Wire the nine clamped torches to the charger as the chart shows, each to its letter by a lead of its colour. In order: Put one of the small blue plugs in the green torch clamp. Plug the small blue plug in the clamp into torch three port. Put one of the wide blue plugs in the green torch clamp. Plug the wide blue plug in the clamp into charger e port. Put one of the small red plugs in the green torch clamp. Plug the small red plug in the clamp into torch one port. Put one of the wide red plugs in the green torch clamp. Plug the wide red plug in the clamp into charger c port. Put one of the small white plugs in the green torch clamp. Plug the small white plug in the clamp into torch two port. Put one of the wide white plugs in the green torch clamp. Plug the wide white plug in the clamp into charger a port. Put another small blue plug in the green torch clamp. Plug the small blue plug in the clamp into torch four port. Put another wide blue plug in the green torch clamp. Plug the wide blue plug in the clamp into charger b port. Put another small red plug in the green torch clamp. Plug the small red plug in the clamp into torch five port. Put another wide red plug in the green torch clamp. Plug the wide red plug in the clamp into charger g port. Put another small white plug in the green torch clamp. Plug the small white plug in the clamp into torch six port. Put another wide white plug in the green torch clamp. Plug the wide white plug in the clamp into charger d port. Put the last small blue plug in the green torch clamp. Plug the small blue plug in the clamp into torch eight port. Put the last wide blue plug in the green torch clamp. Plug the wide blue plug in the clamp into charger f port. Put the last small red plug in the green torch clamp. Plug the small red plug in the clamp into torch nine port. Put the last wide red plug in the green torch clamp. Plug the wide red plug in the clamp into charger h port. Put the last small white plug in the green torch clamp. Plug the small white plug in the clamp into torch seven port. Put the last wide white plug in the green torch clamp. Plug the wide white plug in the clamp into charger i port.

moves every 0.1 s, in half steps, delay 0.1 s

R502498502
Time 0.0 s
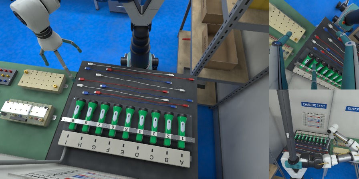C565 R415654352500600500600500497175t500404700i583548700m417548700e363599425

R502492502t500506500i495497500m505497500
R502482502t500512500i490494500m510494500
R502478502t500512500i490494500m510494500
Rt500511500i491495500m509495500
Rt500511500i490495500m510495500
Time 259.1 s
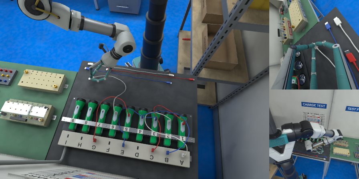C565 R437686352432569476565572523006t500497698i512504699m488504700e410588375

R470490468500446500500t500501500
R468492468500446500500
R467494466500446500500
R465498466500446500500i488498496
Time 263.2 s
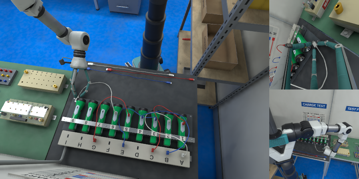C565 R419690328488558419508582557025t500482699i518510699m484509700e398563381

Rt500498500
hold
R502498502m499500500
Rm499500500
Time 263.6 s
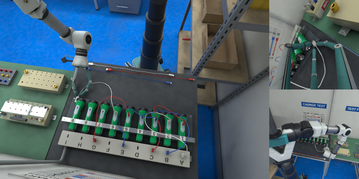C565 R420689329487553416509585553023t500482699i516509699m485509699e399567381

R502498500t500502500i498499500m501499500
R504504498500508500500t500503500i496497499m505497499
R506510496500514500500t500501500i499499500m501499500
R508516495500516500500t500502499i497498499m503498499
R506518496t500500501i500500501m499501501
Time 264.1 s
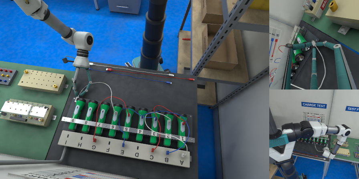C565 R420691329484553417511585552017t500484699i513508699m487507699e399568381

Rt500500501
hold
R500502502
Rt500504500i497500500m502499500
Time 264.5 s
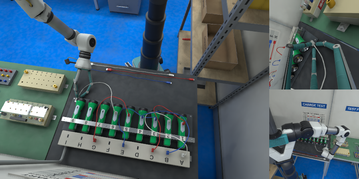C565 R420693329480553418513585552017t500484700i513506699m487507699e400571381

Rt500506500i495498500m504498500
Rt500506500m505499500
Rt500501499i495498500m505499500
Rt500501499i495498500m504498500
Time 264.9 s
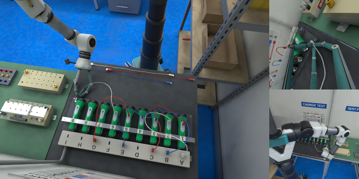C565 R420693329480553418513585552008t500488700i508504699m491505699e400571381

Ri495498500m504497500
Rt500501500i500500499m504497500
Rt500504499i495498498m504498498
Rt500509497i489494496m509495496
Ri488494496m509495496
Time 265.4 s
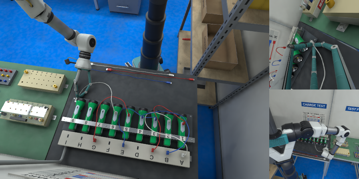C565 R420693329480553418513585552005t500488700i507503700m494503700e400571381

R502496502t500509497
R502492506
R505486512
R505478520
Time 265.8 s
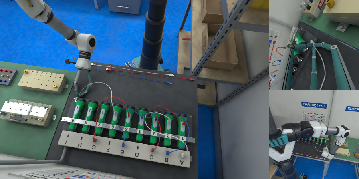C565 R420693329480553418513585552003t500489699i506504700m494503700e400571381

R506474524
R504472526
R506470524
R503476518
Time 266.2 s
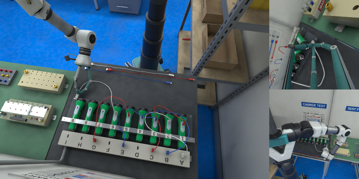C565 R421689332480553418513585552000t500492698i504503700m494502699e399569382

R503484512
hold
hold
hold
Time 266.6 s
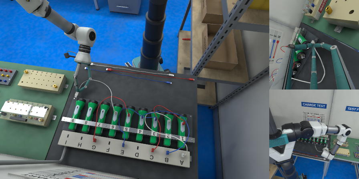C565 R421687334480553418513585552000t500492698i504504700m494502699e399567382

R524466496505510490500
R546432493511522481500
R567404485516530471500
R577396480520534468500
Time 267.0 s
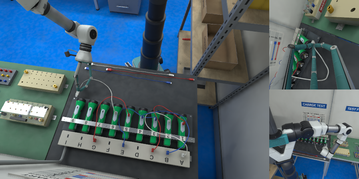C565 R424682333478557421521582553001t500492698i504504700m495502700e398564381

R584402470520534466500
R589410457520534466500
R598422441518534467500
R607432426518534467500
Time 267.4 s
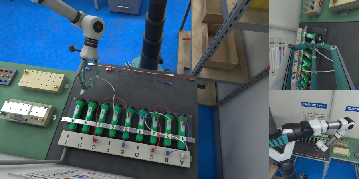C565 R436668329476569432545570555001t500492698i504504700m495502700e397550379

R614442415518534467500
R618446411518534469500
R617450407518534469500
R617452405518534469500
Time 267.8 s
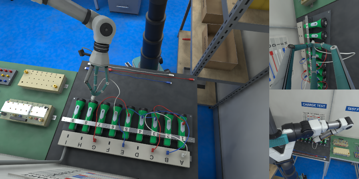C565 R453660316477579443566556551001t500492698i504504700m495502699e398550377

R615460401520532466500e540566447
R613466397520534466500e548566438
R608476392520534466500
R606482388520534466500
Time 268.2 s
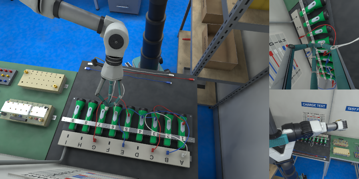C565 R471655301483588455583538542001t500492698i504504700m495502699e403562369

R602490386520536466500
R598496384519536464500
R592502387519536464500
R584508389517536465500t500506498i490493495m510495495
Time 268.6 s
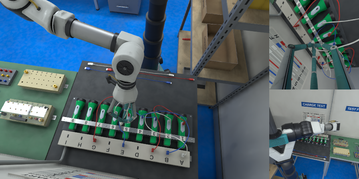C565 R489655281493595470596515525001t500491698i504504700m495502699e419575355

R571518398517536465500t500507498i489492495m511494495
R555530410517536465500t500508497i488491494m512494494
R538544425518536467500t500509497i487491493m513493494
R525552438518534467500
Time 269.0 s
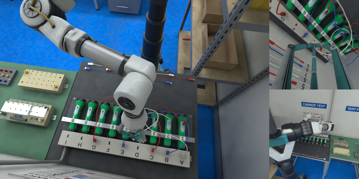C565 R499658268505598479600497509000t500492698i504504700m495502699e429580349

R513562453518534469500
R503562466516532471500t500507498i489492495m511494496
R499548480510522479500t500505499i491493496m509496497
hold
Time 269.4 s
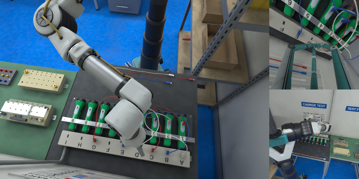C565 R502668260518597486598481490000t500492698i504504700m495502699e436585346

Rt500506498
R500500504498502498500m509495496
R500498504
hold
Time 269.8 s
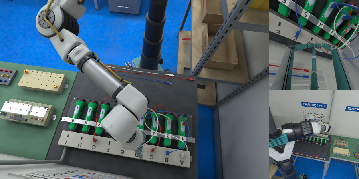C565 R502670259521597487596477486000t500491699i504504700m495502699e437587346

hold
R500496502500500500500
hold
R500500504502502500500
R498508504504504502500
